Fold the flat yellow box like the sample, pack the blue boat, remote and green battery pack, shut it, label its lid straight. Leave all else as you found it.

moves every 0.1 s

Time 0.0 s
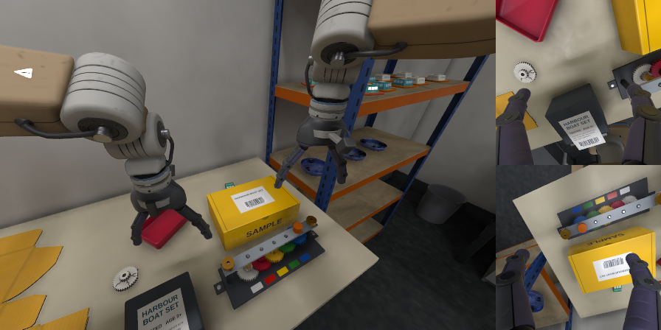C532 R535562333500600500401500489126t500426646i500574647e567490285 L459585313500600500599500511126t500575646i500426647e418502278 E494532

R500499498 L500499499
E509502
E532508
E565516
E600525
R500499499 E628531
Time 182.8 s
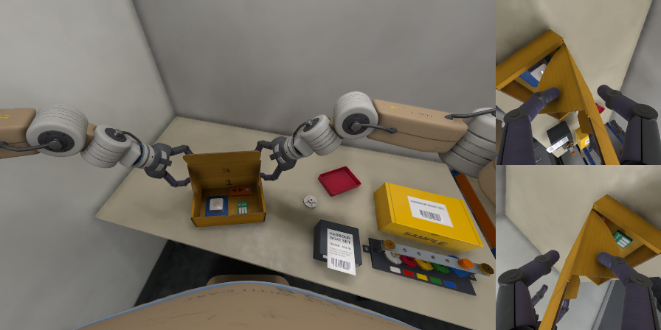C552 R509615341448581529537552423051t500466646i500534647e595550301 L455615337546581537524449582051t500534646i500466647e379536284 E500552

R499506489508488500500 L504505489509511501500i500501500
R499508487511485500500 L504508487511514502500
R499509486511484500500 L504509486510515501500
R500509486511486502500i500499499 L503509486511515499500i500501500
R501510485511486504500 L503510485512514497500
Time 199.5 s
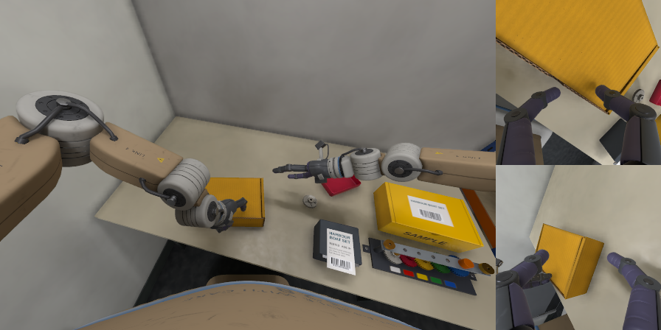C552 R531626340424558528564572527079t500452646i500548647e618554286 L490639309527591533566458562046t500531646i500468646e428547304 E500552

L499466499t500502500
L499476499
Lt500502500
R499499499
hold
hold
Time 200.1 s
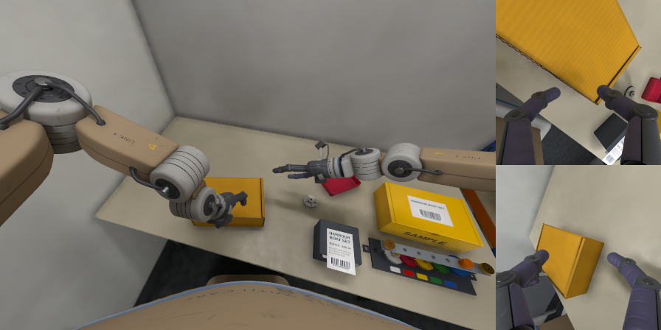C552 R531626340424558528564572527079t500452646i500548647e618554286 L490632309527591532566458562049t500533646i500468646e428540305 E500552

hold
hold
R499499499
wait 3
B499502497
B494508488
R498498499 B487517474
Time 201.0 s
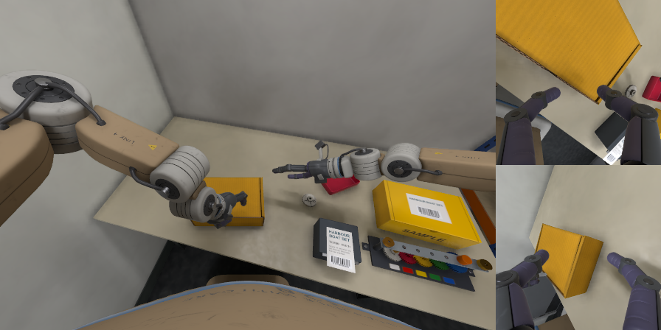C552 R530626340424558528564572527079t500452646i500548647e617554286 L490632309527591532566458563049t500533646i500468646e427540304 E500552

B480527458
B475535444
B470541435
B467546428
L500499500 B465550422
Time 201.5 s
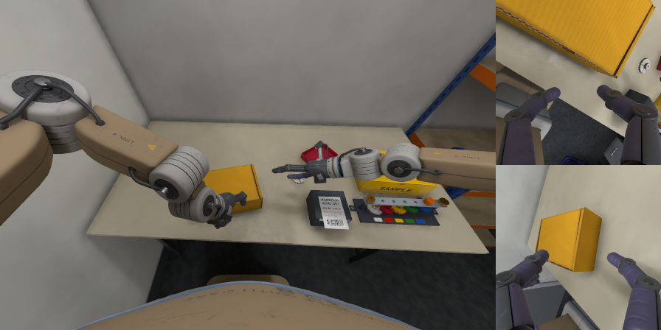C552 R530626340424558528564572527079t500452646i500548647e618554291 L490632309527591533566458562049t500533646i500468646e428540305 E500552

B466550423
B467549425
B469545431
B473538441
B478529454
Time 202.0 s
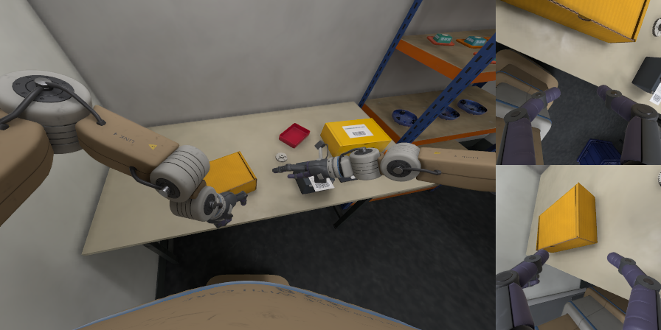C552 R531626341424558528565572527079t500452646i500548647e619555290 L490632310527591533566458562049t500533646i500468646e429540306 E500552

B485520468
B493510484
hold
hold
hold
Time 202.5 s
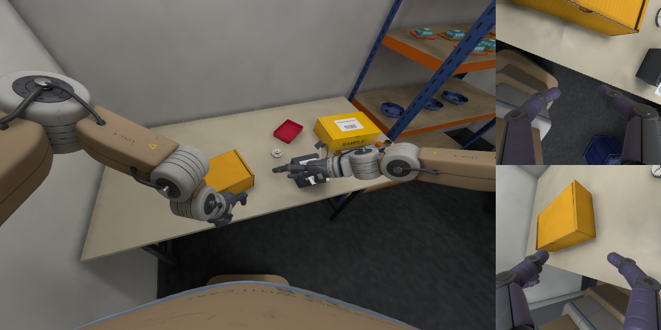C552 R530626341424558528564572527079t500452646i500548647e617555286 L490632310527591532566458563049t500533646i500468646e428540305 E500552

hold
hold
hold
hold
R508501498499507503500t500501500i500498500
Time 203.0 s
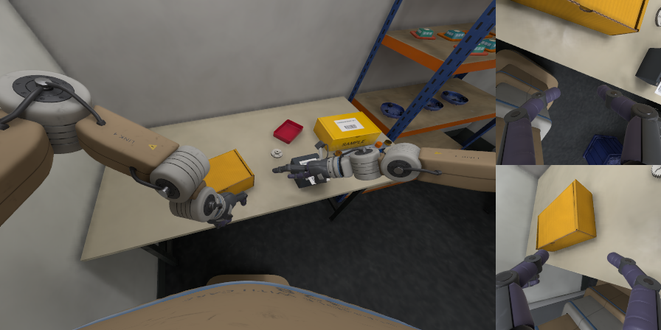C552 R531626341424558529564572526079t500452646i500547647e618554286 L490632309527591532566458562049t500533646i500468646e428540305 E500552

R517503496498515505500t500511500i500489500
R521504494497518507500i500489500
R521504495498519507500t500509500i500488500
R521505496498519507500t500511500i500488500
R521505496498519507500t500512500i500488500
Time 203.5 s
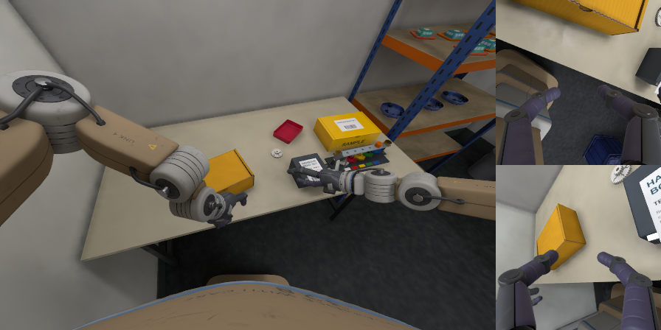C552 R542629340430551550560580502048t500467646i500532647e625559275 L490632309527591532566458562049t500533646i500468646e428540305 E500552

R520505496498518507500t500512500i500487500
R520505496498518507500t500503499i500497499
R520505496497518507500t500510497i500485496
R520504496497519507500t500505500i500495500
R520504496498519507500t500510497i500485495
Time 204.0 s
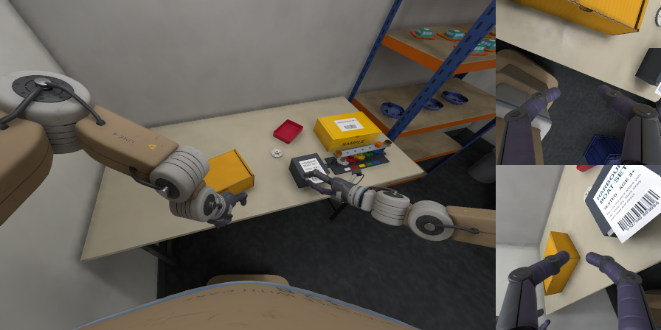C552 R553631339443546568547586480020t500480645i500517646e629564266 L490632310527591532566458562049t500533646i500468646e428540305 E500552

R520505496498519507500t500500501i500502501
R520505496498518507500t500507498i500489496
R520504496498519507500t500497502i500506503
R520504496498519507500
R519504496498518507500
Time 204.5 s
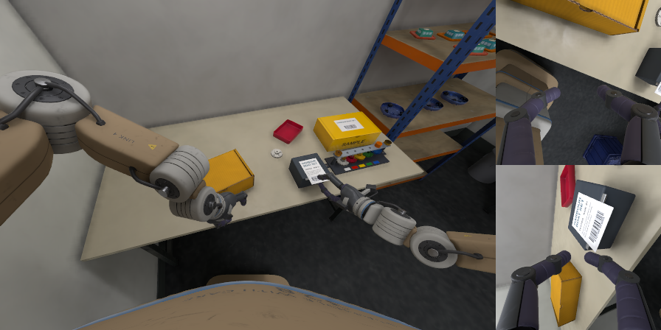C552 R565634338462544582526590464019t500481646i500517646e630569260 L490632310527591532566458562049t500533646i500468646e428540305 E500552

R519504496497519507500
R518504497498518506500e496508498
R511502498499511504500
R504500499500504501500
hold
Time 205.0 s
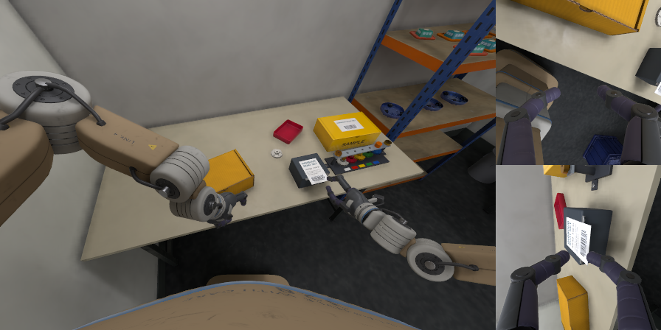C552 R571637337476544587512590458022t500480646i500519647e629572258 L490632310527591532566458562049t500533646i500468646e428541305 E500552

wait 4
L498498499
hold
hold
hold
R496511505505500502500
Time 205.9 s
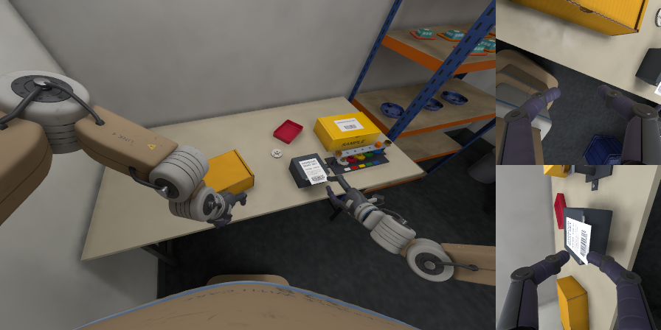C552 R571636337476544587512590458022t500480646i500519647e629572258 L490632310527591532566458562049t500533646i500468646e428540305 E500552

R494521510510500503500
R493519512509500502500
R494509512
R495504513
R495501512
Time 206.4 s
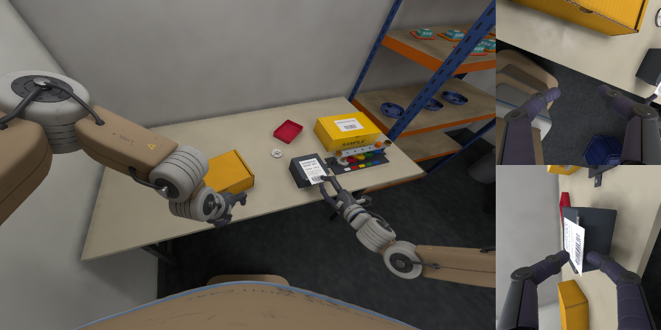C552 R569644344475534591509594467022t500480646i500519647e621581261 L490632310527591533566458562049t500533646i500468646e428540305 E500552

R497499508
hold
hold
Rt500505500i500495500
R499499499
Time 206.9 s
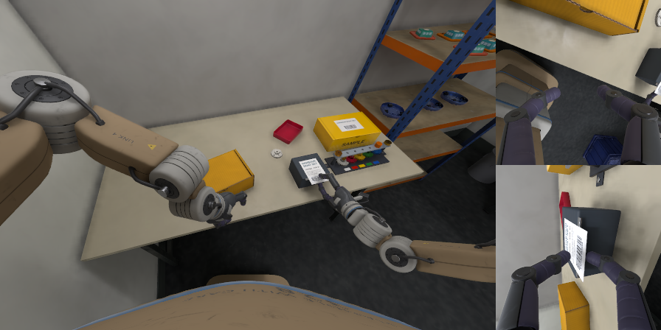C552 R568644346475534590509594467017t500483646i500517647e620582262 L490632310527591532566458562049t500533646i500468646e428540305 E500552

Rt500505500i500495500
Rt500505500i500495500
Rt500505500i500495500
Rt500505500i500495500
Rt500505500i500494500
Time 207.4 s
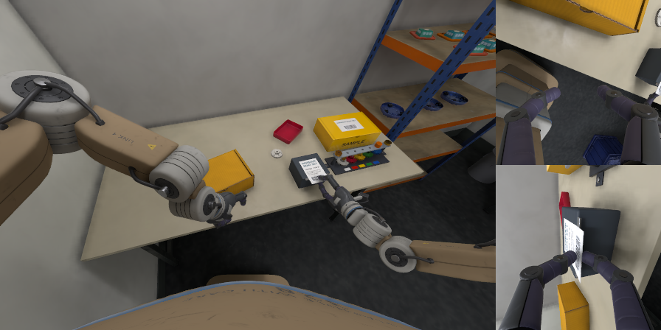C552 R568644346475534590509594467002t500491646i500510647e620582262 L490632310527591532566458562049t500533646i500468646e428540305 E500552

R499498499t500505500i500494500
R499497499t500502500i500497499
R499494499499500500500t500504497i500493496
R499489498498500499500t500506497i500490495
R500484496497500499500t500506497
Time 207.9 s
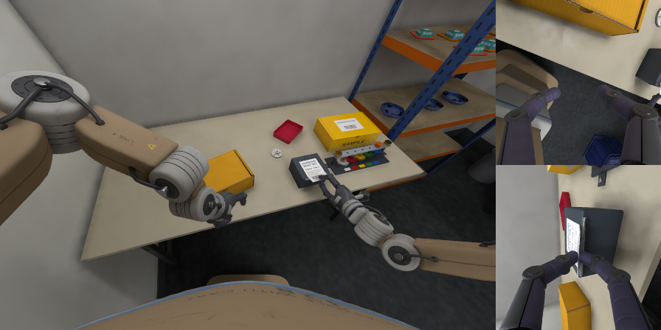C552 R568642346475536590510593465000t500493646i500506646e621580262 L490632310527591532566458562049t500533646i500468646e428540305 E500552

R500479495496500499500t500506497
R500477495496500499500t500507497
R500476494495500498500
R501471493495500498500
R502464490494500499500 L499499499
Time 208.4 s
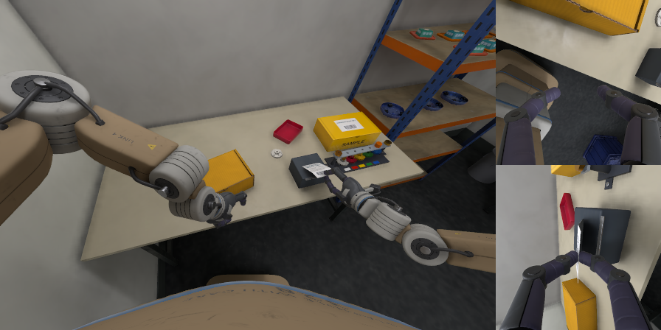C552 R569630343477544587512590457000t500493646i500506646e628571261 L490632310527591532566458562049t500533646i500468646e428540305 E500552

R502461489494500499500
R502463489495499498500
R500476493497499499500
hold
R499498499
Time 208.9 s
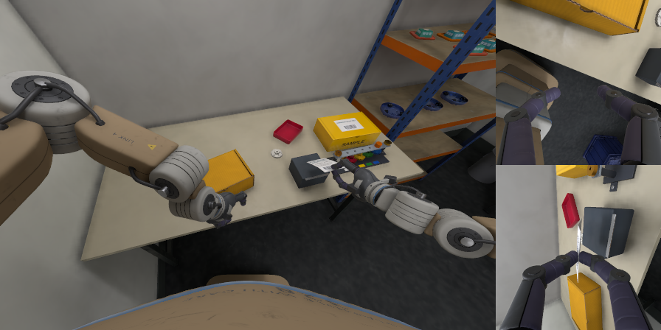C552 R570618340477550583513587452000t500493646i500506646e635560258 L490632310527591532566458562049t500533646i500468646e427541306 E500552

hold
R495499499 L497498501t500494500i500505501
R475499501500498500500e490509516 L485495512502504503500t500488500i500511501
R453500503500497500500e480519528 L471492525503507505500t500488500i500511500
R441500504500496500500 L464491532503509506500t500496499i500506499
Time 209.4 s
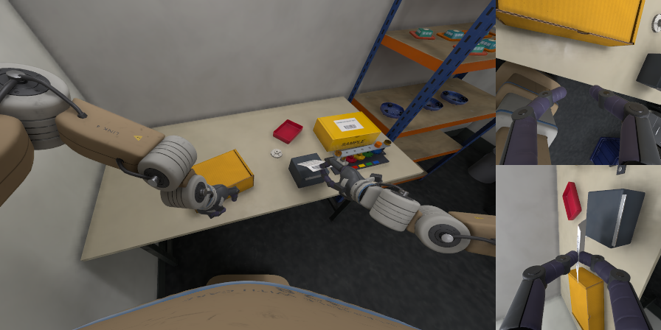C552 R558619341474550583515587452000t500493646i500506646e630564264 L482630316525591533571460557028t500522646i500477647e421538305 E500552

R439500503500496499500 L463491533503509507500t500497500i500504500
R439500503500496500500 L463490533503510507500t500497499i500504499
R441500503500496500500 L464490532503510507500t500498500i500502500
R441500503500495500500 L465490532504509507500t500498500i500505499
R440500503500495500500e456515527 L464491533504509507500t500501501i500500501
